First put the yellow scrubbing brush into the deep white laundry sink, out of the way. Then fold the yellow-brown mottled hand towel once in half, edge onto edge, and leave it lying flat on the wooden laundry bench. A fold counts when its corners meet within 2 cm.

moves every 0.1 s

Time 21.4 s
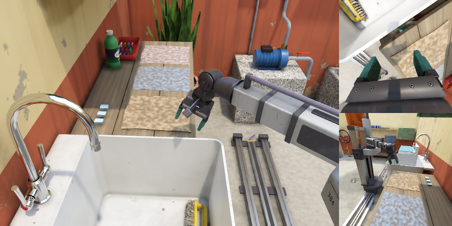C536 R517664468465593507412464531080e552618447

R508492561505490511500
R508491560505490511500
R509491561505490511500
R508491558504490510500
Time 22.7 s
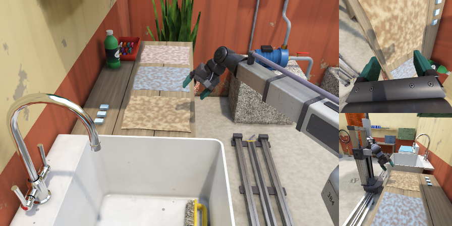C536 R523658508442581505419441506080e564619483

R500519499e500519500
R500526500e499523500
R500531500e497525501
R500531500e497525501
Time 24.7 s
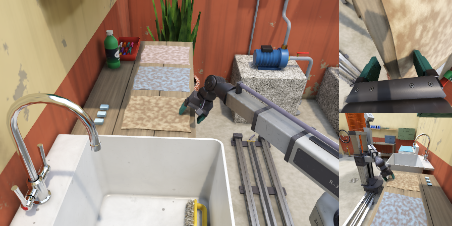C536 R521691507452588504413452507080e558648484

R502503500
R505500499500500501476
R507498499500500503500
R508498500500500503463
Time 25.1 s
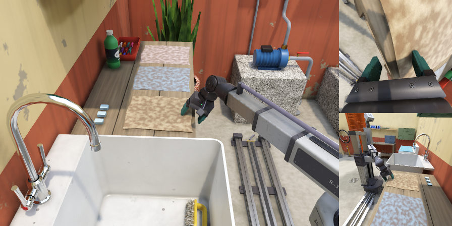C536 R523690507451587504413451507070e559648484

R508497500500500503500
R507497500500500503466
R508497499500500503500
R508497500500500504471
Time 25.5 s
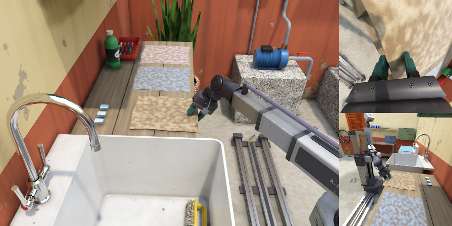C536 R526689507446584504416446507035e563648483

R508495500501500506500
R508493500501500508490
R507492500501500508490
R506491500501500508490
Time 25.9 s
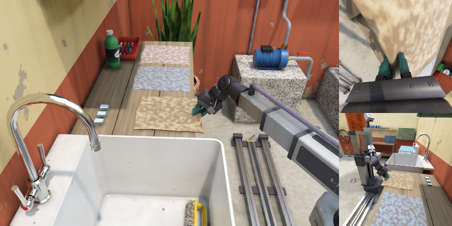C536 R528686507437578505422437506020e569648482

R505492499500500507481
R504494500500500505500
R503496500500500503500
hold
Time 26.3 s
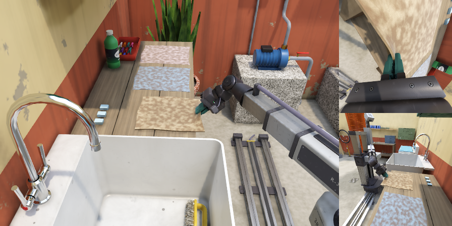C536 R530684507432573505427432506003e573648481

hold
hold
hold
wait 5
R500495500e500495500
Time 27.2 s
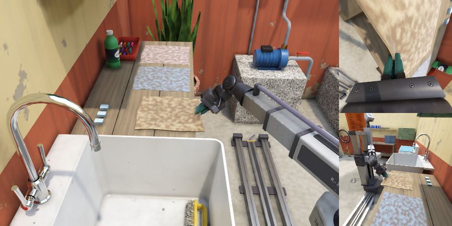C536 R530684507432573505427432506003e573648481

R500488500e500487500
R500479500e500480500
R500472500e502476500
R500469500e503475500
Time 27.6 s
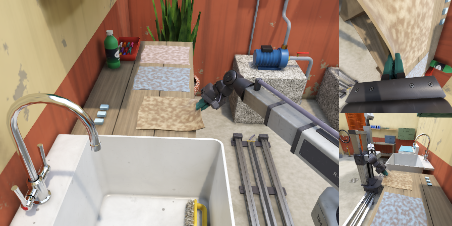C536 R530677507432573505427432506003e574641481

R500470500e502475500
R500471500e501476500
R500472500e500476500
R500477500e498476500
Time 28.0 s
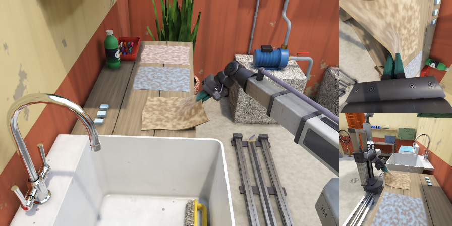C536 R530667507431573505428431506003e574631481

R500485500e498483500
hold
hold
hold
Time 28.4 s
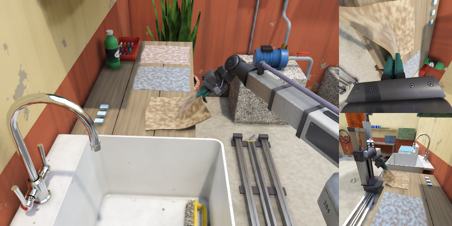C536 R530663507433574505427432506003e573627481

hold
hold
hold
hold
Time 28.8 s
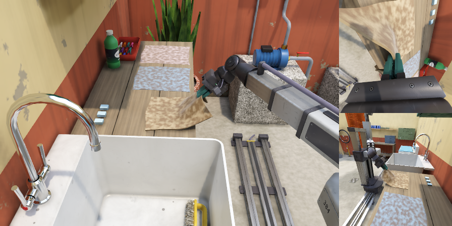C536 R530663507433574505427432506003e573627481

hold
R498504500500500496500
R497509500500500492500
R495514500499500487500
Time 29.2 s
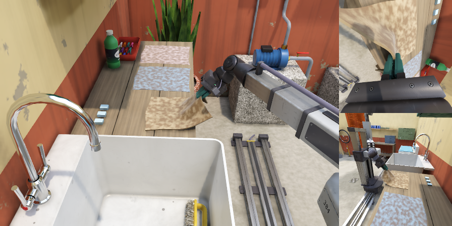C536 R529664507436577505423436506003e571627482

R494517500499500483500
R492518500498500480500
R492517501498500480500
R492515501498500480500
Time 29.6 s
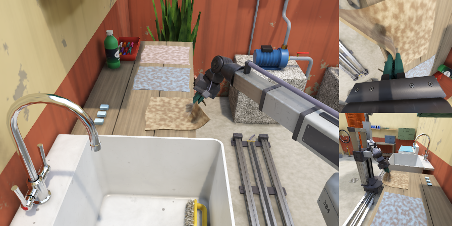C536 R526671507456590503410456507003e560627483

R492513501499500480500
R491510500499500479500
R490508500499499479500
R489505500498499480500
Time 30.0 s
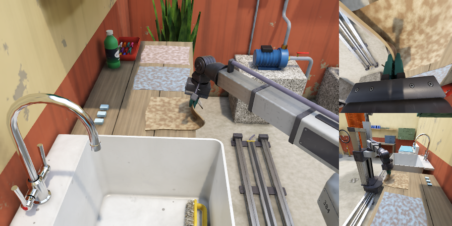C536 R523675507482598502402482508003e546627486

R487503501498500480500
R484501501499500480500
R480499501499500480500
R475497501499499480500
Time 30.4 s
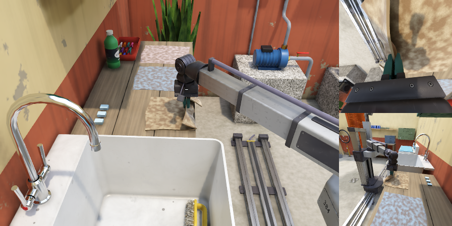C536 R517676507509600500401509507003e528627488

R471494502498499480500
R467493502499500483500
R463492501499500485500
R462493501499499488500
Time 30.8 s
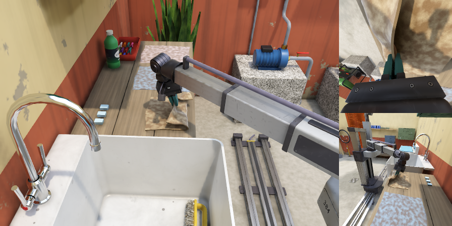C536 R504673508532595498406533507003e506627491

R462494502499499490500
R468496502499500494500
R476497501500500497500
R488499500
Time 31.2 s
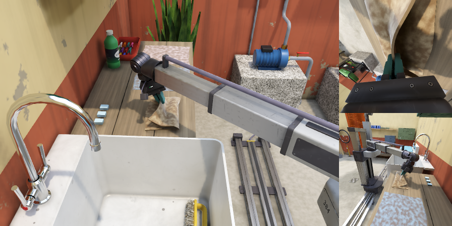C536 R492671509541591497409542506003e490627493

R496499500
R500500501500500499500
hold
R500500500
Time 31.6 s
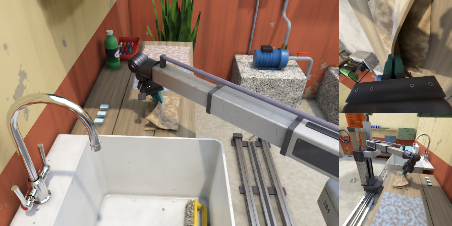C536 R490671509542591498409542505003e488627493

hold
hold
hold
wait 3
R500505500e500505500
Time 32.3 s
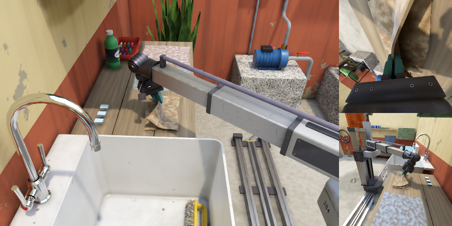C536 R490671509542591498409542505003e488627493

R500513500e500512500
R500520500e500520500
R500522500e500522500
R500518500e500518500
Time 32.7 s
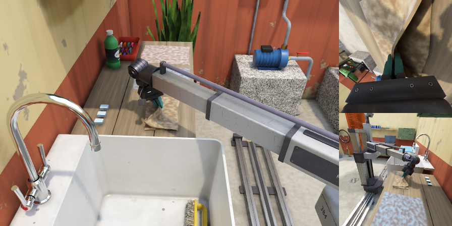C536 R490678509543590498410543506003e488633493

R500512500e501511500
hold
hold
hold
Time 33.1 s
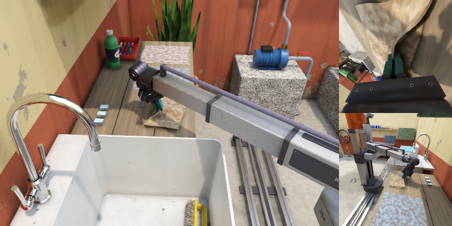C536 R491680509542591498410542506003e488636493

hold
hold
hold
hold
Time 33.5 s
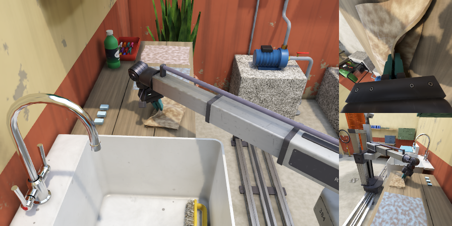C536 R490680509542591498410542505003e488636493

hold
hold
hold
R497501500500500502500
R495503501500500504500
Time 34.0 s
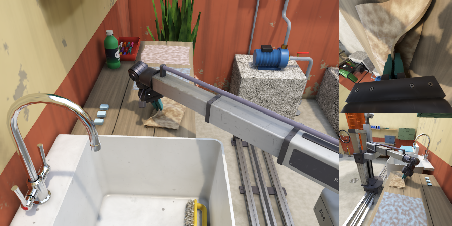C536 R490680509542591498409542506003e488636493

R494504501500500506500
R494504501500500507515
R492504500500500506500
R489503500501500506530
